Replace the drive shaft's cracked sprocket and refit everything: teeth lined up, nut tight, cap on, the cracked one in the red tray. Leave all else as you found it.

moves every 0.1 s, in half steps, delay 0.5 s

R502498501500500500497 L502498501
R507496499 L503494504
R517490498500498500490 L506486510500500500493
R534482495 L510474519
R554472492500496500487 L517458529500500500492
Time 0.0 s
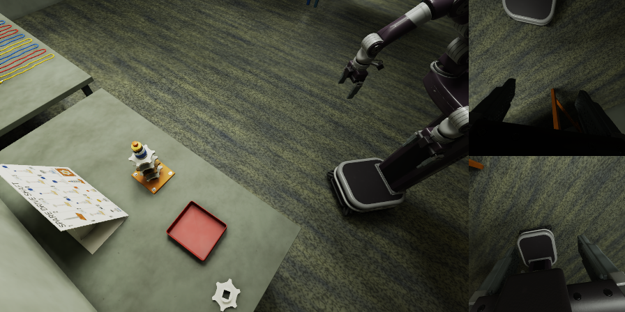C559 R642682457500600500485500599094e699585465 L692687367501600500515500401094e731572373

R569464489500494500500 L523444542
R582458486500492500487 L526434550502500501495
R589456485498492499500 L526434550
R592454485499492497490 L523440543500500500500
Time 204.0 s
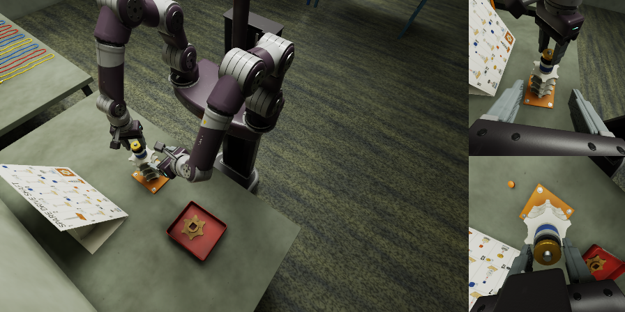C559 R411687373499600500597501525049e432573407 L442668350435557549560499580072e508584358

R502498501501386498500
R500498500501386498500
R499498502500388500500
R501498503500388500500
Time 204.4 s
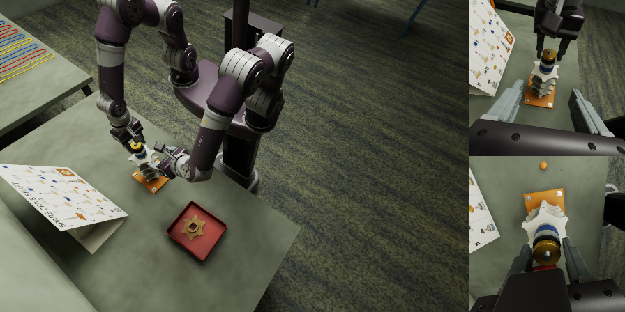C559 R411687373499600500548500588049e432573407 L442668350435557549560499580072e508584357

R503498504500388500500
R502498501500388500500
R502498501500388500500
R502498501500388500500
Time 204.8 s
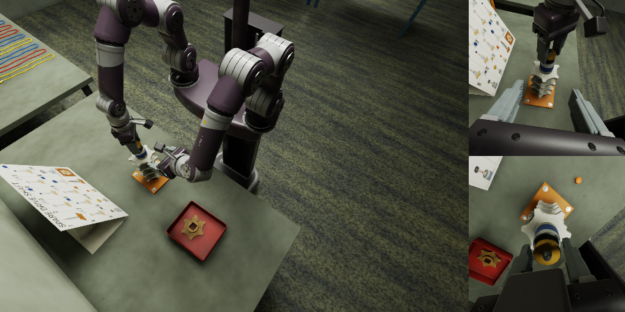C559 R411687373500600500478500598049e432573407 L442668350435557549560499580072e508584357

R501498503500388500500
R501498503500388500500
R502498501500388500500
R502498501500388500500
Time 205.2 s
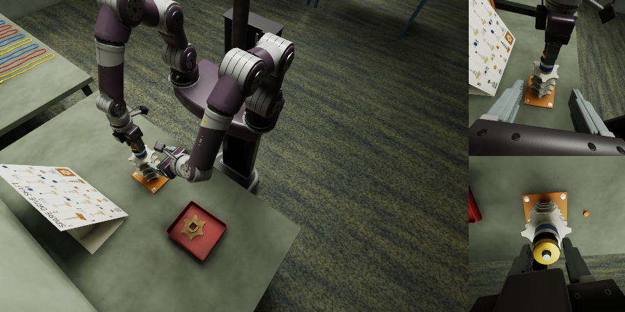C559 R411687373499600500414500551049e432573407 L442668350435557549560499580072e508584357

R502498501500386500500
R501498503500386500500
R501498503500388500500
R499496502500388500500
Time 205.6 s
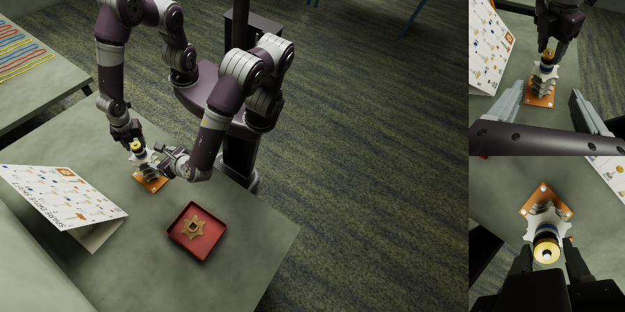C559 R411687373500600500408500462049e432572407 L442668350435557549560499580072e508584357

R500496500500388500500
R502498501500388500500
R502498501500388500500
R502498501500412500500
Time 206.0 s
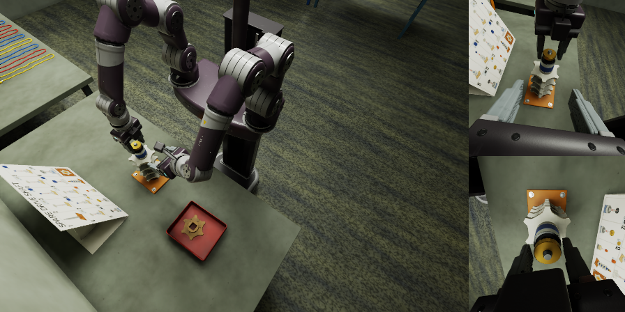C559 R411687373500600500466500406049e432572407 L442668350435557549560499580072e508584357

R502498501500456500500
hold
hold
R501498503498500499460
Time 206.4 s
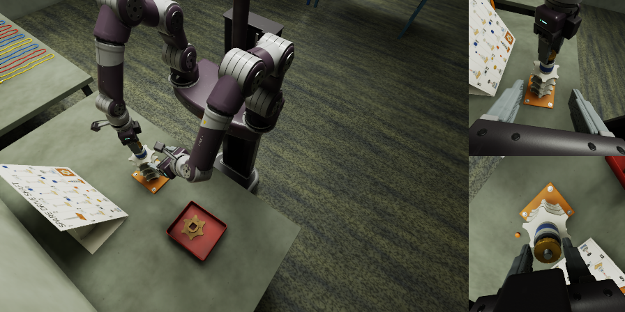C559 R411686373499600500545501411049e432572407 L442668350435557549560499580072e508584357

R501498503498500499460
R501500503500500500460
R501500503500500500490
R501500503500526500490
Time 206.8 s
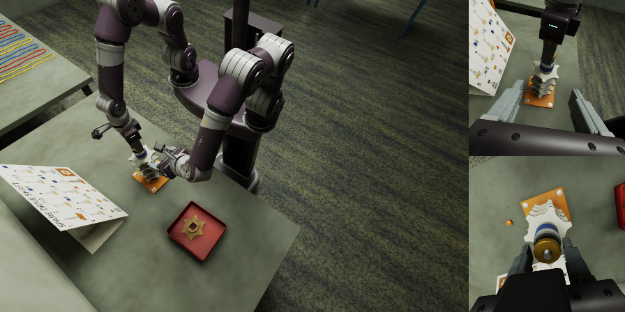C559 R411686373499600501570501428049e432572407 L442668350435557549560499580072e508584357

R501500503500570500490
R501500503500600500500
R501500503500610500500
R501500503500612500500
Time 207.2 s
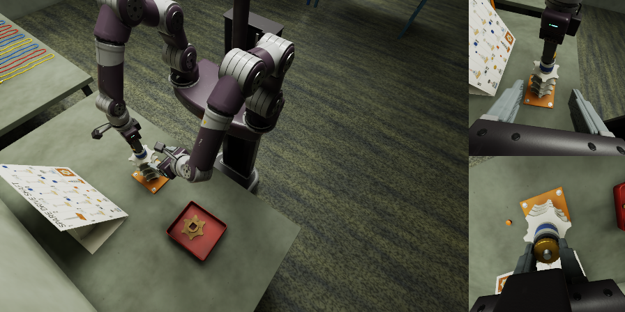C559 R411686373500600500570500428037e432572407 L442668349435557549560499580072e508584357

R501500503502612501500
R501502503502612501500
R501502503500614500500
R501502503502614501500
